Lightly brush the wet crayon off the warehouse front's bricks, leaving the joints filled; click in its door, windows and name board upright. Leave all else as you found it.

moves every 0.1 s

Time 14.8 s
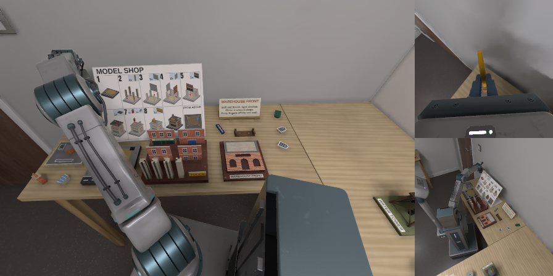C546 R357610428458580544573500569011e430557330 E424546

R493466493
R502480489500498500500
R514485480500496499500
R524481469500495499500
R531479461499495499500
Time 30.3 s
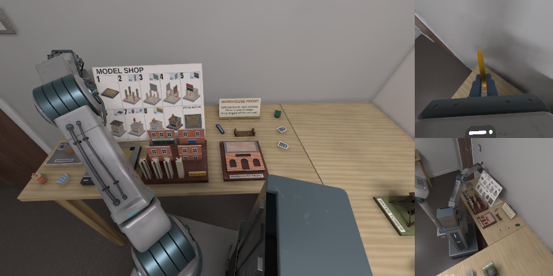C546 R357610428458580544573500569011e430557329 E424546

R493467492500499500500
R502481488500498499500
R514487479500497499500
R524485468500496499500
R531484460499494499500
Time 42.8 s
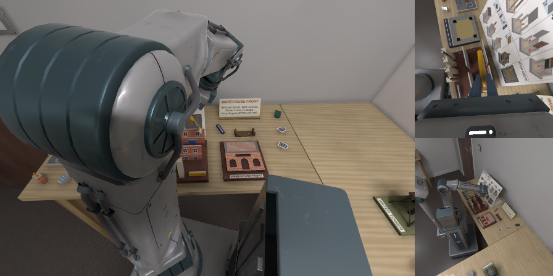C546 R483593367453587512514493599011e486521279 E424546

R444500508500507502500
R444500507500507502500
R443499508500507502500
R443500508500507502500
R444499508500507502500
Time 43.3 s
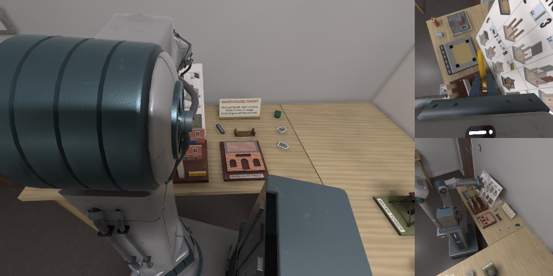C546 R453593371452586518526494596011e487521275 E424546

R444499507500507502500
R444500508500507502500
R444500508500507502500
R444500508500507502500
R444500507500507502500
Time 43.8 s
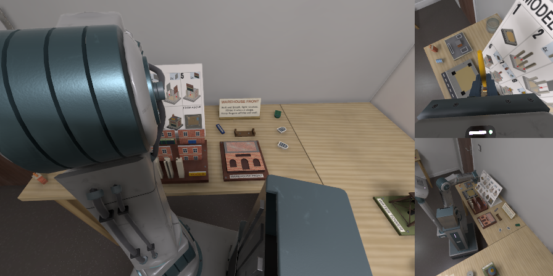C546 R423593375452585524539496592011e481521280 E424546

R444500507500507502500
R445500508500507502500
R444500508500507502500
R445500510500507502500
R448501513500507502500
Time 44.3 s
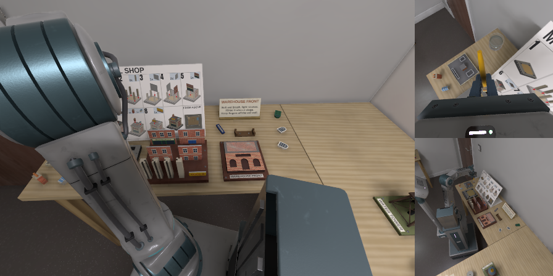C546 R393593379453583530551497586011e468523288 E424546

R455503522501507501500
R461505532501507502500
R466507541501507502500
R469508547500507502500
R471508548501507502500
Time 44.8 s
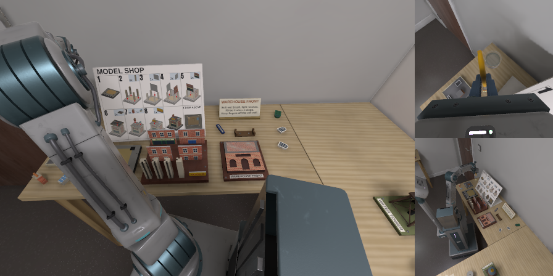C546 R373596398456582536561498579011e449531303 E424546

R471509549501507502500
R471508548501507502500
R471509548501507502500
R474508544501507502500
R478508538501506502500
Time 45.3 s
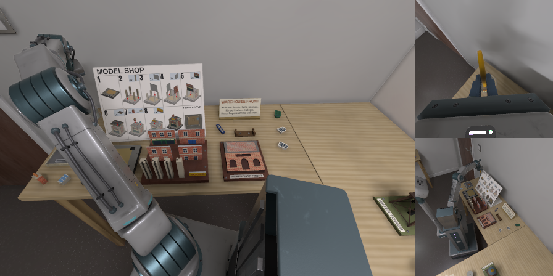C546 R358600422458580542571500571011e431550322 E424546

R485506526
R492504514501502501500
R497501505
R498500500500500500500
R500500500
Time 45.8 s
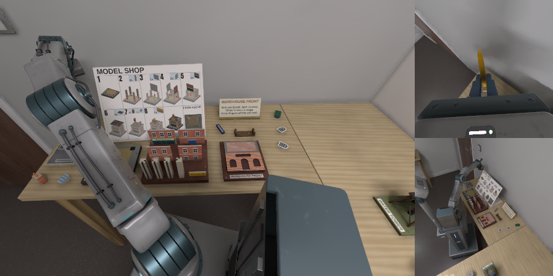C546 R354602428458580544573500569011e427559328 E424546

hold
hold
R501500500
R501506499
R502518498
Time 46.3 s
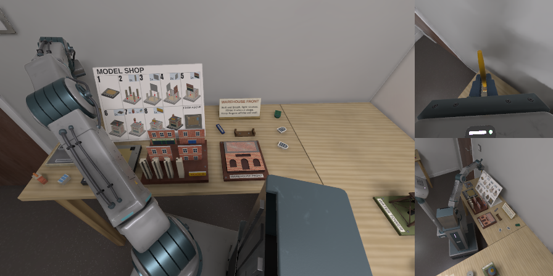C546 R355604428458580544573500569011e427559328 E424546

R506529500
R512533504
R507527500
R491516488
R489506488
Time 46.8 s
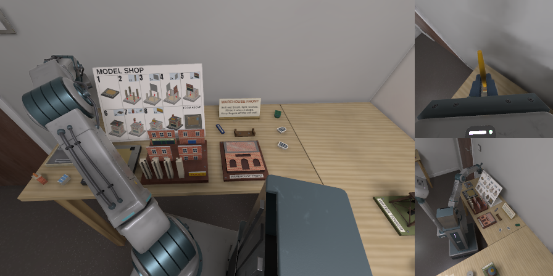C546 R355617425458580543572500569011e427558327 E424546

R505502504
hold
R495500496
R490498490
R505496503
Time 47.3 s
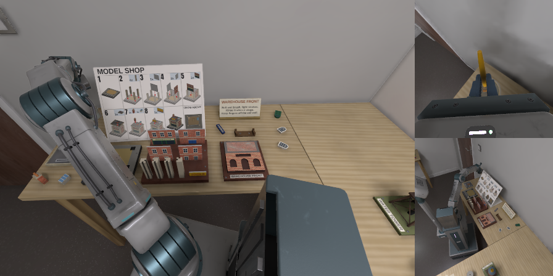C546 R355617425459580544572500569011e427557327 E424546

R512486513
R500468507
R491463496
R497473491
R508482485500498500500
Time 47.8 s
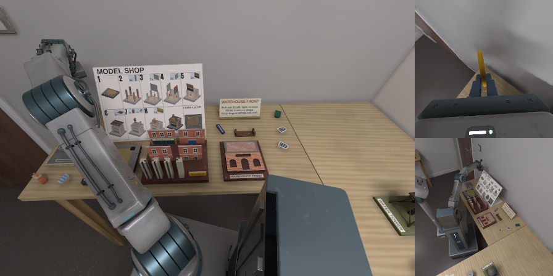C546 R357603426458580544572500569011e428557327 E424546

R519483474500496499500
R528480465500495499500
R532480459500494498500
R533482458499493498500
R533482457499493498500
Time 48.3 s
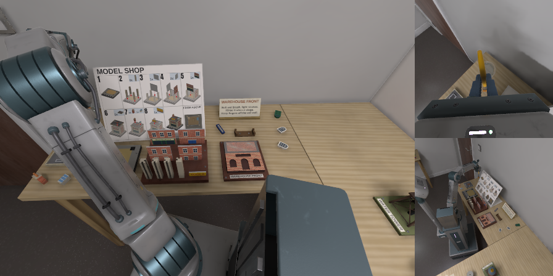C546 R370595409456581540565498576011e442537311 E424546

R533482457499494498500
R533481457499494498500
R533482458499493498500
R534482459499493498500
R537485464499494498500
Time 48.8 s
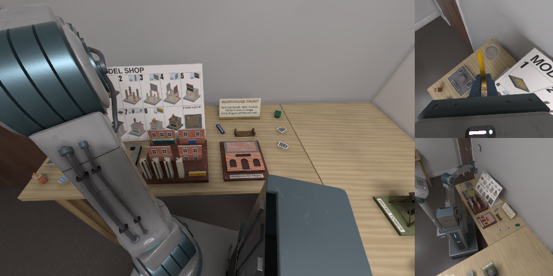C546 R388585386454582534556497583011e462525293 E424546

R543489472499494498500
R549493483499494498500
R554497491499493498500
R556500495500493498500
R556500496500494499500
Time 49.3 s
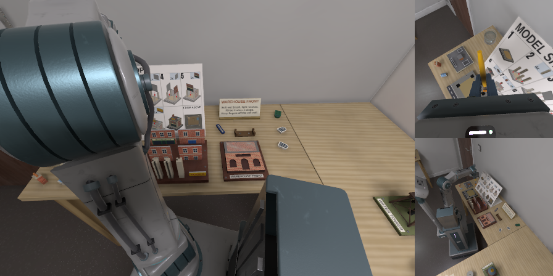C546 R417582377453584528545496589011e478522282 E424546

R556499495500494499500
R557500496500494498500
R557500496500494498500
R556500496500494498500
R556500495500493498500
